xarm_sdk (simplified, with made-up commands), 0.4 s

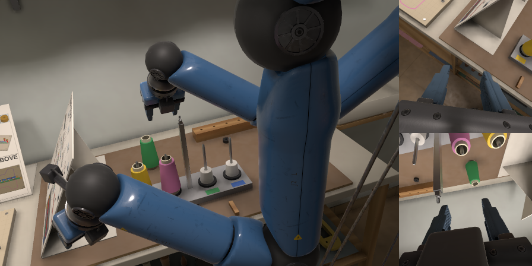R 546 183 295, 60 -14 -79, 25 97 1, 54. L 356 472 211, 61 12 -79, 19 -98 0, 52. Base. Camera -207 502 694, 75 -42 -51, -54 -84 -10
right.set_servo_cartesian([546.1, 182.6, 295.2, 179.2, 37.9, 165.2])
right.set_gripper_position(491)
left.set_servo_cartesian([356.2, 472.0, 211.4, -179.7, -38.3, 10.8])
left.set_gripper_position(469)
base.move(0.0, 0.0, 0.0)

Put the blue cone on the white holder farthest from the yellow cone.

right.set_servo_cartesian([512.1, 134.6, 299.5, 179.5, 38.0, 168.8])
left.set_servo_cartesian([356.0, 471.5, 211.7, -179.7, -38.3, 10.8])
base.move(-0.1, 0.2, 0.0)
